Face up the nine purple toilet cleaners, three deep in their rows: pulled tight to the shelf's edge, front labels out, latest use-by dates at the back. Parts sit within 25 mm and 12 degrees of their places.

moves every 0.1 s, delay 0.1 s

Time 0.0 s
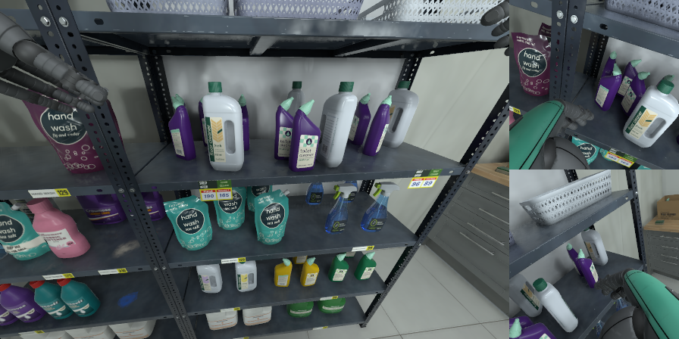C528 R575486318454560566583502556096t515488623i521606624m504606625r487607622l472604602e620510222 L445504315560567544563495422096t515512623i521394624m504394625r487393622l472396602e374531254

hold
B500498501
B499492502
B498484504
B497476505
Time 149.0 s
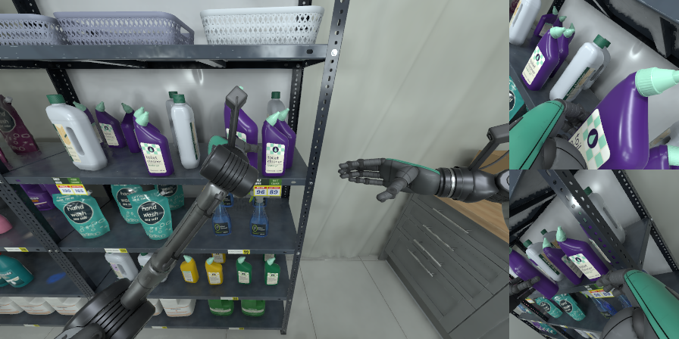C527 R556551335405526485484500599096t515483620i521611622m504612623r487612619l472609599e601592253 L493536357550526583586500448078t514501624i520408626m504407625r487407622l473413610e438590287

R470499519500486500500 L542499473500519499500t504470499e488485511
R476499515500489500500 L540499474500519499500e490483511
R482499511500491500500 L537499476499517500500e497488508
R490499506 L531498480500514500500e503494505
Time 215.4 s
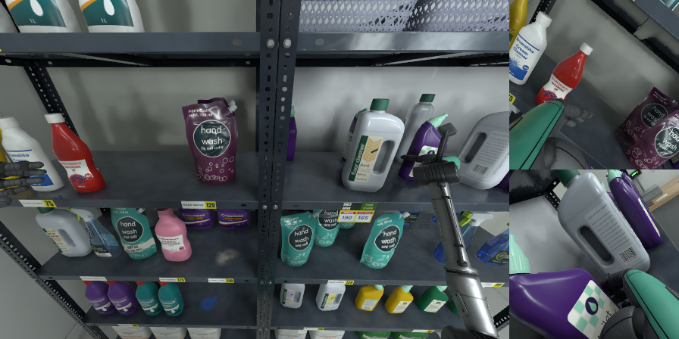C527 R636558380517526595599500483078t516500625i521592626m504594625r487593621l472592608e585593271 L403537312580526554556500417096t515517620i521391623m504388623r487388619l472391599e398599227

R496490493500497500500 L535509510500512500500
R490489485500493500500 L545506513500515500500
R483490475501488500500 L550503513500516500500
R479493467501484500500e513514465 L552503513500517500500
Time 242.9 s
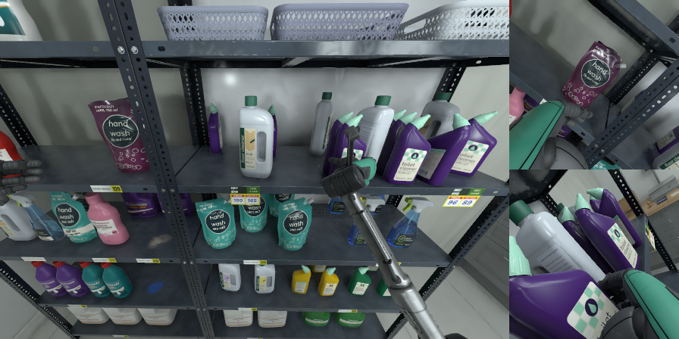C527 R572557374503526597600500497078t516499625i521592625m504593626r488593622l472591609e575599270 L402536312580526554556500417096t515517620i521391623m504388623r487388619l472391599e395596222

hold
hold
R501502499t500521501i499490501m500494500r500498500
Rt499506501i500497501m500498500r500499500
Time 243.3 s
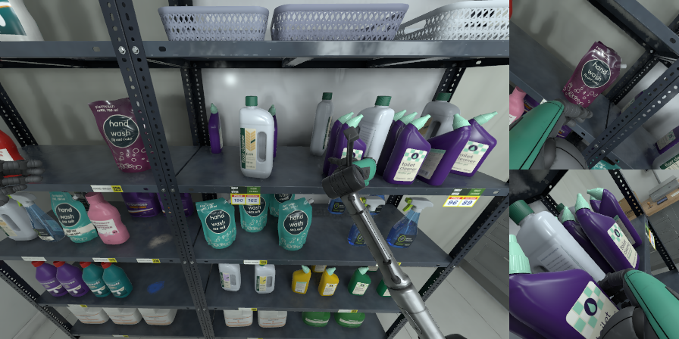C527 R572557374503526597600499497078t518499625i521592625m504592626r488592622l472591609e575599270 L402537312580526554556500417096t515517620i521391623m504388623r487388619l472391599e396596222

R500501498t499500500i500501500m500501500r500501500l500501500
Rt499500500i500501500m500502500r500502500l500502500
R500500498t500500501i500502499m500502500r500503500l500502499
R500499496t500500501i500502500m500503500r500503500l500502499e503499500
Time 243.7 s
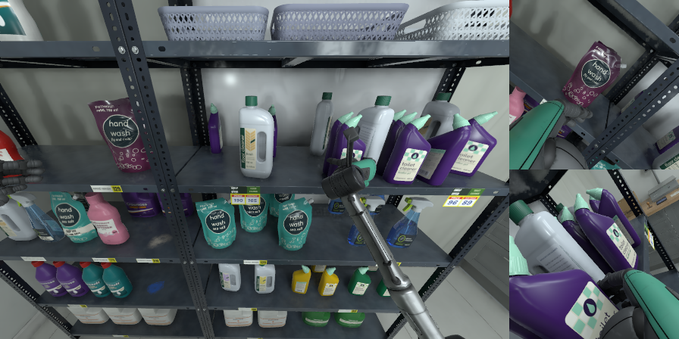C527 R572557374503526597600500497083t517496624i521594625m504594626r488594622l473592608e575599270 L402536312580526554556500417096t515517620i521391623m504388623r487388619l472391599e396596222

R500499488t499496499i500508500m500508500r500507500l500507497e505502495
R500499479t499489496i500514498m500512499r500513499l499513494e505505488
R499500470t498485494i500514496m500514497r500515497l500514493e507508482
R499499465500499500500t499491496l500510494
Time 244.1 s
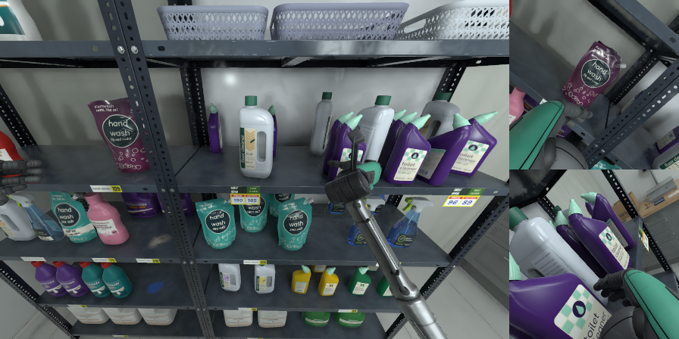C527 R572557367503526597600500497096t516488623i521606624m504604625r488605622l473599605e576600267 L402536312580526554556500417096t515517620i521391623m504388623r487388619l472391599e395596222

R500500468
R500500475500499500500i500505497l499504498
R500500487
hold
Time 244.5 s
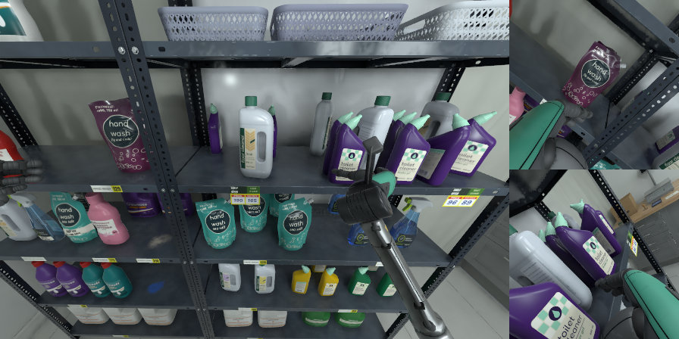C527 R571557355501526597600500499096t516483620i521608623m504611623r488612619l473606601e579604259 L402536312580526554556500417096t515517620i521391623m504388623r487388619l472391599e395596222

Rl499503498
hold
Rl500501499
hold
B500499500
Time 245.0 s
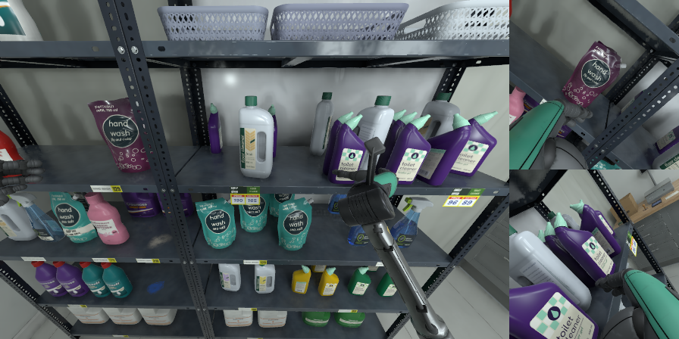C527 R571557355501526597600500499096t516482620i521609623m504611623r488612619l472609599e579604258 L402536312580526554556500417096t515517620i521391623m504388623r487388619l472391599e395596222

B500495500
R500500500 B500490500
B500485500
B499481500
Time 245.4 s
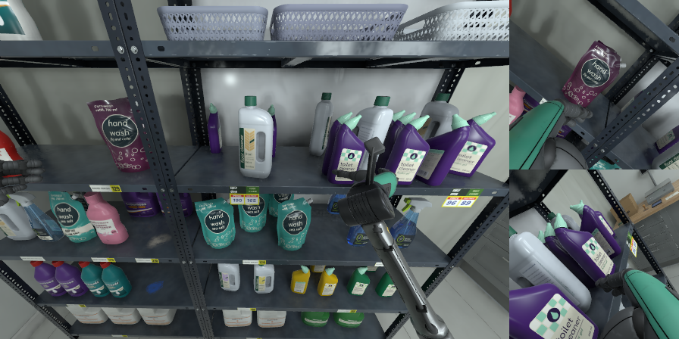C527 R571557355501526597600500499096t516482620i521609623m504611623r488612619l472609599e580604259 L402537312580526554556500417096t515517620i521391623m504388623r487388619l472391599e397596222

B499476500
B499471500
B500467499
B500463499
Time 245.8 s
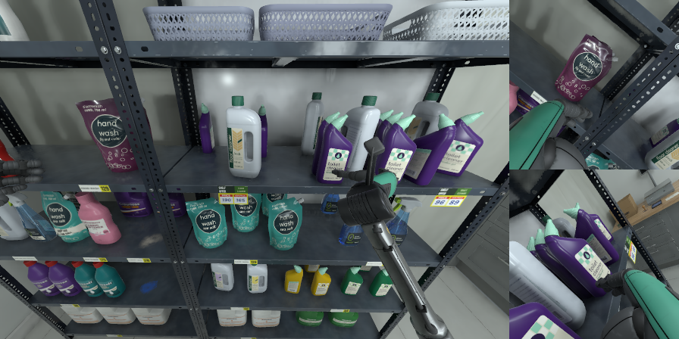C527 R571557355501526597600500499096t516482620i521609623m504611623r488612619l472609599e580604259 L402537312580526554556500417096t515517620i521391623m504388623r487388619l472391599e396596222

B499459500
B499455500
B499452500
B499449500
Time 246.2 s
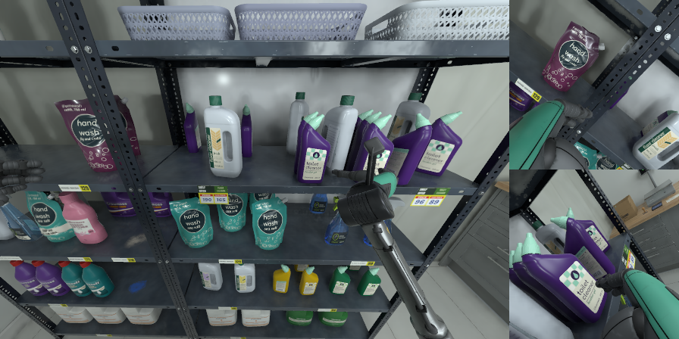C527 R571557355501526597600500499096t516482620i521609623m504611623r488612619l472609599e580604258 L402537312580526554556500417096t515517620i521391623m504388623r487388619l472391599e396596221

B499446500
B499444499
B499442499
B499441499
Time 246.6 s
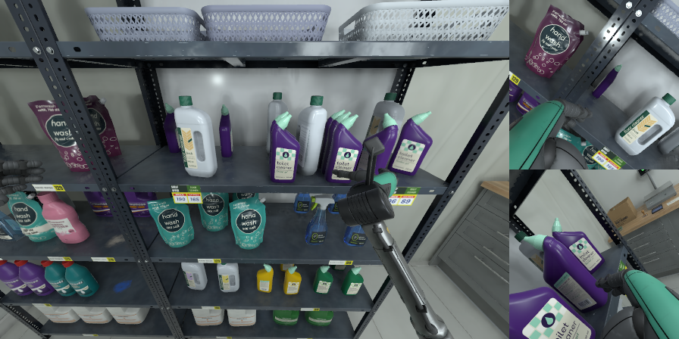C527 R571557355501526597600500499096t516482620i521609623m504611623r488612619l472609599e579604259 L402536312580526554556500417096t515517620i521391623m504388623r487388619l472391599e396596222

B499440500
B499439500
B499439500
B499439499
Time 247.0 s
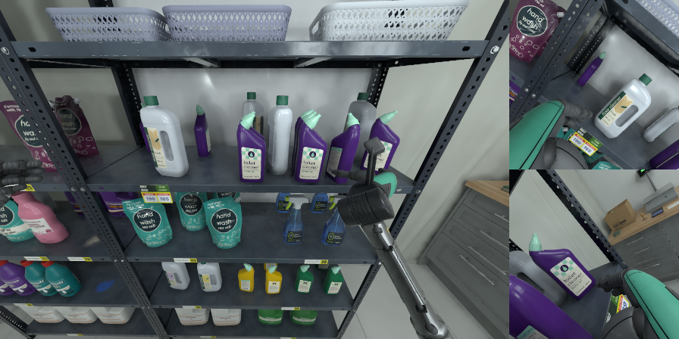C527 R571557355501526597600500499096t516482620i521609623m504611623r488612619l472609599e579604259 L402536312580526554556500417096t515517620i521391623m504388623r487388619l472391599e396596222

B499440499
B499441499
B499442500
B499444500
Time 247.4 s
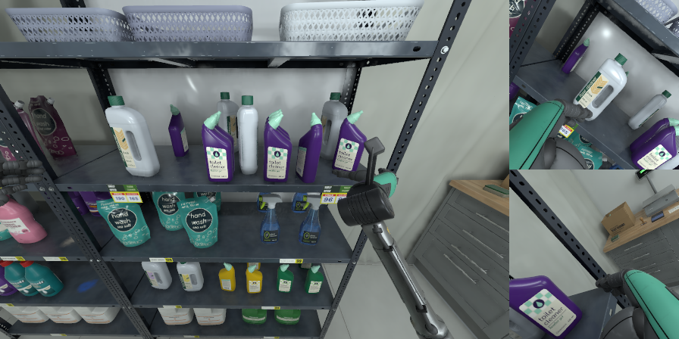C527 R571557355501526597600500499096t516482620i521609623m504611623r488612619l472609599e579604258 L402536312580526554556500417096t515517620i521391623m504388623r487388619l472391599e395596222

B499447500
B499450499
B499452500
B500455500
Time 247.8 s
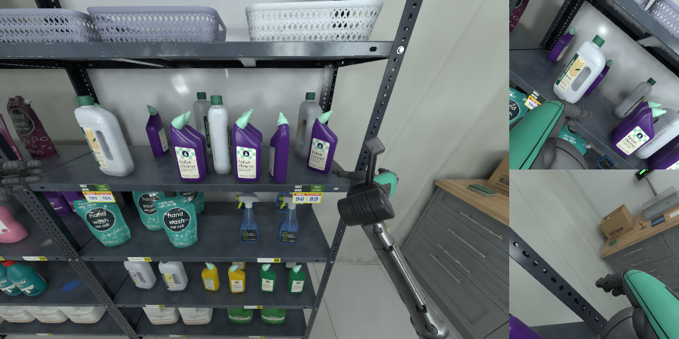C527 R571557355501526597600500499096t516482620i521609623m504611623r488612619l472609599e579604259 L402536312580526554556500417096t515517620i521391623m504388623r487388619l472391599e395596222

B500459500
B499464499
B499468500
B500472500
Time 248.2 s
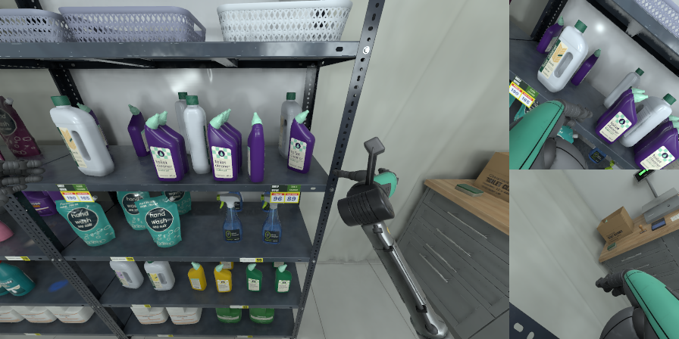C527 R571557355501526597600500499096t516482620i521609623m504611623r488612619l472609599e578604258 L402536312580526554556500417096t515517620i521391623m504388623r487388619l472391599e395596222

B500476500
B499481499
B499486500
B500492500
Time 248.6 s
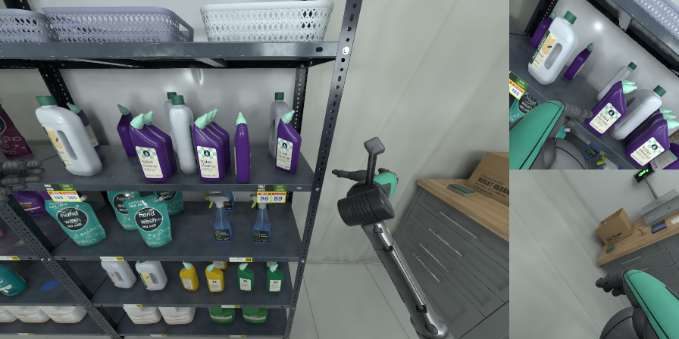C527 R571557355501526597600500499096t516482620i521610623m504611623r488612619l472609599e579604258 L402536312580526554556500417096t515517620i521391623m504388623r487388619l472391599e395596222

B500497500
hold
hold
hold
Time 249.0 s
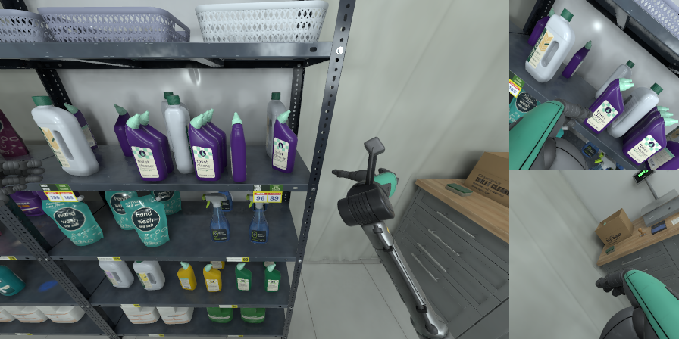C527 R571557355501526597600500499096t516482620i521610623m504611623r488612619l472609599e579604258 L402536312580526554556500417096t515517620i521391623m504388623r487388619l472391599e395596222

hold
hold
hold
hold
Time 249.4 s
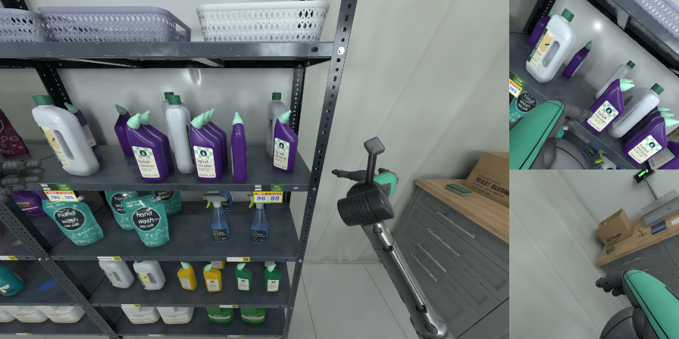C527 R571557355501526597600500499096t516482620i521610623m504611623r488612619l472609599e579604259 L402536312580526554556500417096t515517620i521391623m504388623r487388619l472391599e395596222

hold
R505496499500496500500 L507507507
R512492498500492500500 L516514516500501500500
R519488496500488500500 L526520523500502500500
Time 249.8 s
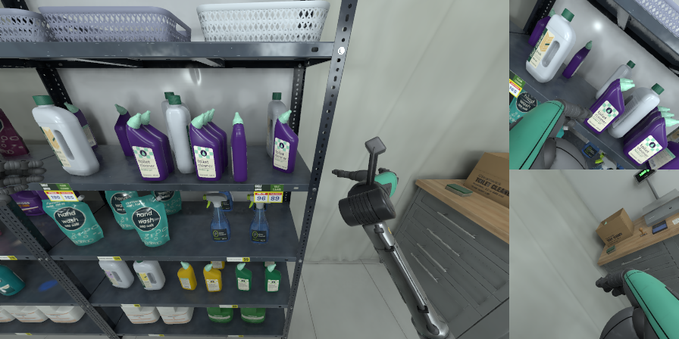C527 R572556355499526597600500501096t516482620i521610623m504611623r488612619l472609599e580604258 L403538313580526554556500417096t515517620i521391623m504388623r487388619l472391599e396596222

R523485495500485500500 L531524528
R524483494500483500500 L534525531500501500500
R524482492500483500500e527491480 L535524533500502500500
R523483489500483500500e526490479 L537521533
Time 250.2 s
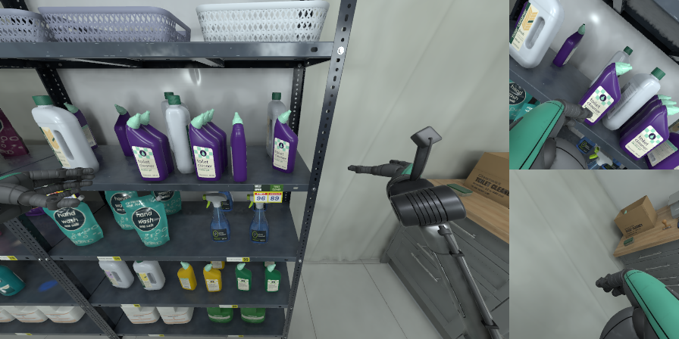C527 R580551353479526594598500522096t516482620i521610623m504611623r488612619l472609599e589602251 L415547324582526552553500415096t515517620i521391623m504388623r487388619l472391599e399598222

R522483486501483500500 L539518533
R521484480501483500500 L542513531
R520484474500483500500 L544508529
R518486467500482500500 L547504527500498501500
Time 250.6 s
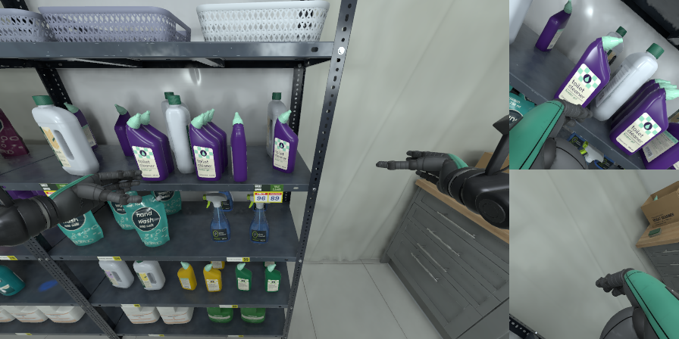C527 R589544347456526586589500545096t516482620i521610622m504611623r488612619l472609599e598599242 L432555338583526550552500415096t515517620i521391623m504388623r487388619l472391599e398599228

R516488461500482500500 L548501525500497501500
R514492455500483500500 L550500521500496500500
R511495453501485500500 L551500517500495500500
R509498456501486501500 L550499512500494500500
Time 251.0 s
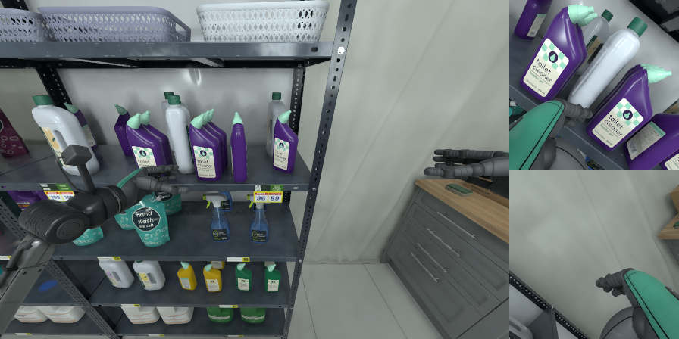C527 R595539330436526572575500566096t516482620i521610622m504611623r488612619l472609599e600598233 L453556349581526553555500416096t515517620i521391623m504388623r487388619l472391599e402600243

R508500461500487501500 L548499508500494500500
R507501469499490500500 L547500504500493500500
R505501477499492500500 L546500501500493500500
R502501487 L547500499500493500500
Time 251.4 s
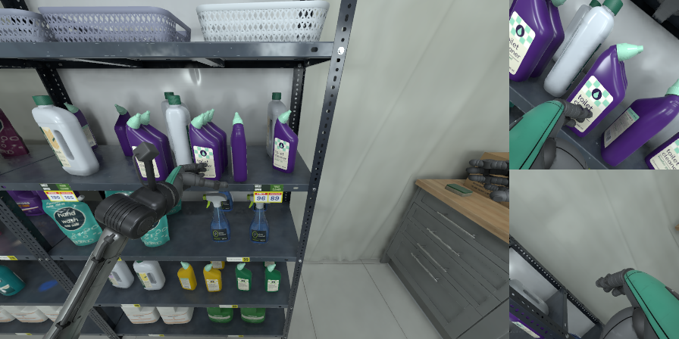C527 R598538313425526561563499578096t516482620i521610622m504611623r488612619l472609599e597600229 L473556353576526560562500421096t515517620i521391623m504388623r487388619l472391599e417605256

R500500496500498500500 L548500499500494500500e538502518
L546499500500494500500e525495522
R500500501 L542500502500494501500e515489527
L538500507500495500500e510484530
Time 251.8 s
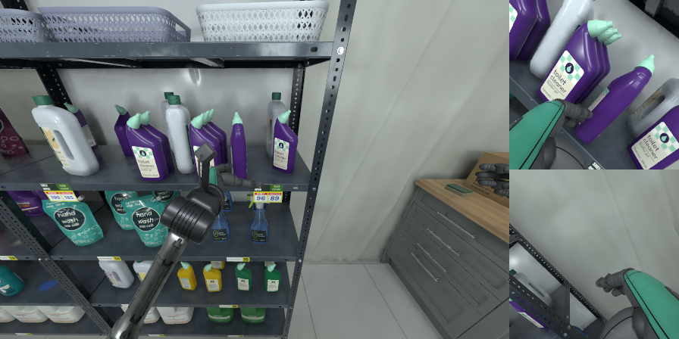C527 R598538309422526557559499581096t516482620i521610622m504611623r488612619l472609599e596601229 L493556353570526567569500428096t515517620i521391623m504388623r487388619l472391599e433606264

L536500512500497500500e509481532
L534500517500497500500e509478533
L531500523500497500500e510475533
L527499529500498500500e508472532
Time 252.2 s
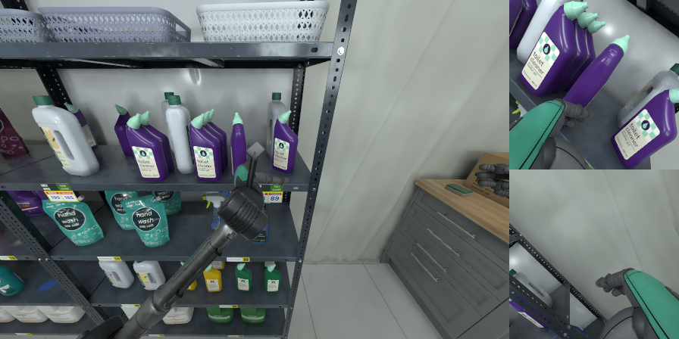C527 R599538310422526557559499581096t516482620i521610622m504611623r488612619l472609599e597601229 L509556357565526571574500432096t515517620i521391623m504388623r487388619l472391599e438599277

L523500532499499500500e507471529
L516500534499499500500e510477521
L510499534e512484513
L506500529500500500500e511489509
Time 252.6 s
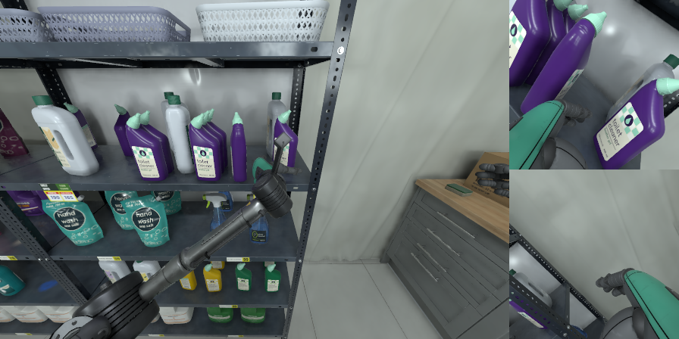C527 R599538310422526557559500581096t516482620i521610622m504611623r488612619l472609599e597601229 L520556371563526573576500435096t515517620i521391623m504388623r487388619l472391599e442587289

L503500523e508491506
L501500514e504495503
hold
hold
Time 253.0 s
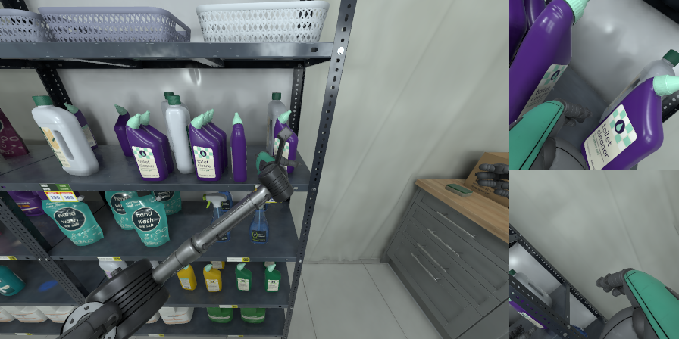C527 R599538310422526557559500581096t516482620i521610622m504611623r488612619l472609599e596601229 L522556381563526573576500435096t515517620i521391623m504388623r487388619l472391599e445583292

hold
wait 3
R500500501 L501500500
hold
hold
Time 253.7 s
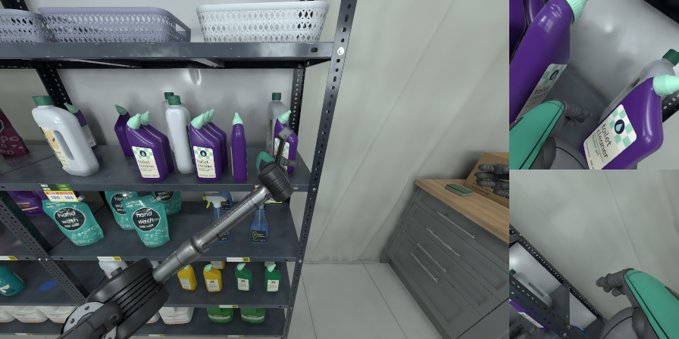C527 R599539310422526557559500581096t516482620i521611622m504611623r488612619l472609599e596601229 L522556381563526573576500435096t515517620i521391623m504388623r487388619l472391599e445584292

hold
L498497510
L498496521
Ri500502499 L503497527
L508499526
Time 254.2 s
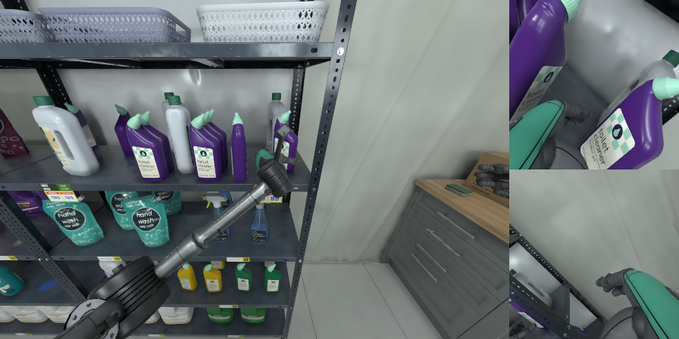C527 R599538310422526557559499581096t516482620i521611622m504611623r488612619l472609599e597601229 L522555385563526573576500435096t515517620i521391623m504388623r487388619l472391599e447582293

R500500500 L511499521e512486508
L510499514e507485508
L506499507e503490505
hold
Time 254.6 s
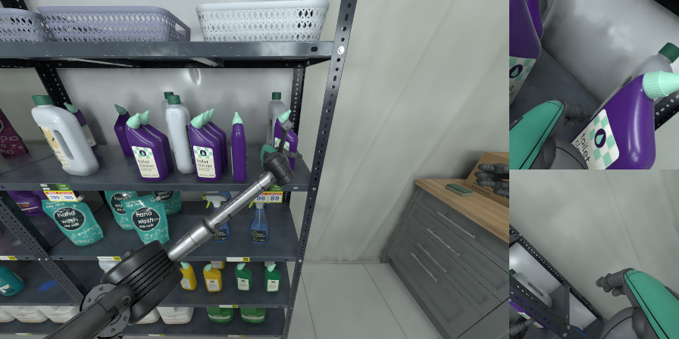C527 R599538310422526557559500581096t516482620i521611622m504611623r488612619l472609599e596601229 L526555394563526573576500435096t515517620i521391623m504388623r487388619l472391599e451576296

hold
hold
L500500501t500498501i500506502m500503501r500502501l500506504
Lt500493504i500512503m500509503r500508503l500510506
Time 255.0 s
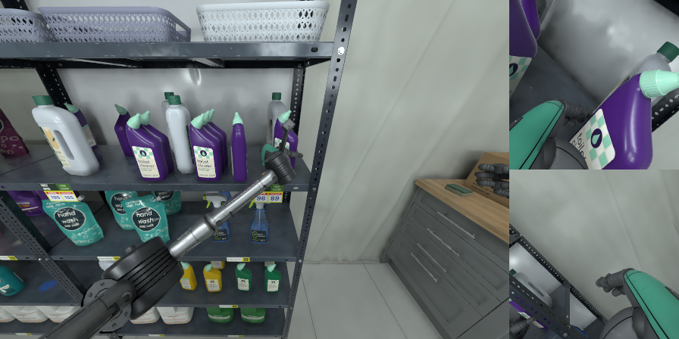C527 R599538310422526557559499581096t516482620i521610622m504611623r488612619l472609599e597601229 L526555395563526573576500435096t515517620i521391623m504388623r487388619l472391599e452575297

L501499501t500490504i500513502m500512502r500511503l500512507
L501499501500500499500t500490504i501509500m500511502r500511502
Lt500489501i501494498m500510500r500511500
L500500500t501499500m500512500r500511500l500506503
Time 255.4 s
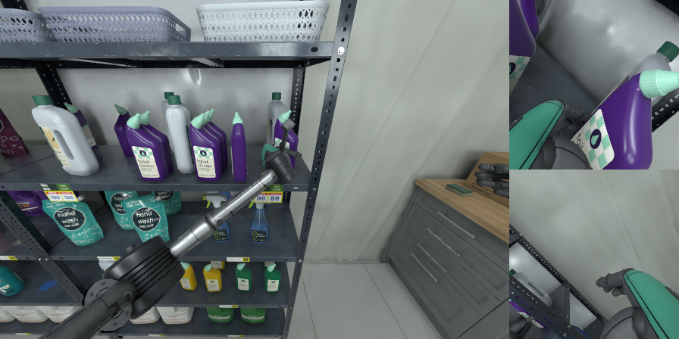C527 R599538310422526557559500581096t516482620i521610622m504611623r488612619l472609599e597601229 L527555395563526573576500435091t515510624i521406626m504400625r487399622l472402606e452574297

Lt501494501i500502500m500501500r500505500l500503501
Lt501483504i499514502m500501501r500502500
Lt501469504i499519502m500502501r500502500
Lt501471502i500514501m500506500r500504500
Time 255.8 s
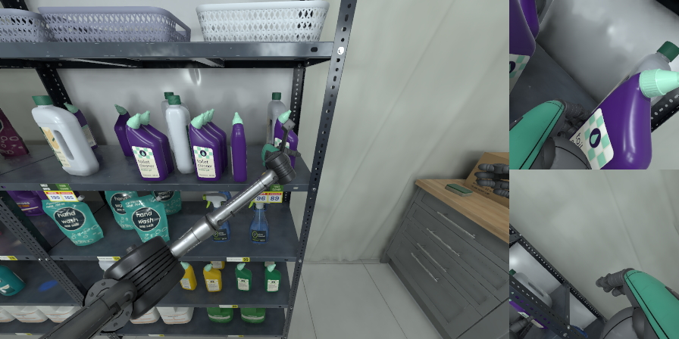C527 R599538310422526557559500581096t516482620i521610622m504611623r488612619l472609599e597601229 L527555395563526573576500435085t515505625i521405626m504405625r487405622l472407608e452574297

Li500516500m500508499r500506501
Lt500476501r500507501
Lm500508500
Lm500507500
L499497500
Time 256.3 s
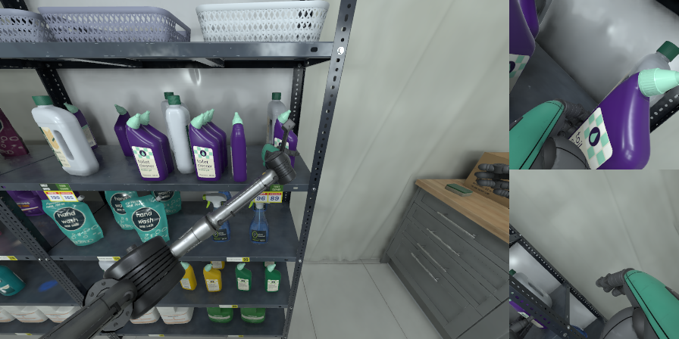C527 R599538310422526557559500581096t516482620i521610622m504611623r488612619l472609599e596601229 L527555395563526573576500435079t515500626i521407626m504406625r487405622l472406607e452574297

L499494499
L496491490500498500500
L494490479501496500500
L490494466501493500500
